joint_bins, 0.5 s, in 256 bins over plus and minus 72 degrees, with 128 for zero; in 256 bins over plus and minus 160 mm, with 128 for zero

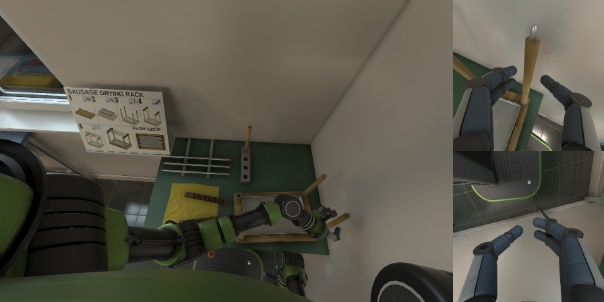R joints 0 -30 78 0 -84 0, 104 -221 750, 7 0 -100, 100 0 7, 16, tips 0 -18 145, 12 16 146, -12 16 146. L joints -59 8 82 62 -54 45, 320 -347 1050, 34 -74 -57, -88 -47 8, 39, tips 0 29 145, 12 -27 147, -12 -27 147. Torso joints 836. Base. Camera 97 12 1825, 49 10 -86, 20 -98 0

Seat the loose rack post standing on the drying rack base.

128 128 128 128 128 128 32 128 128 128 128 128 128 128 128 128 128 132 121 131 130 124 48 128 127 129 128 129 128 128 129 128 128 128 128 128
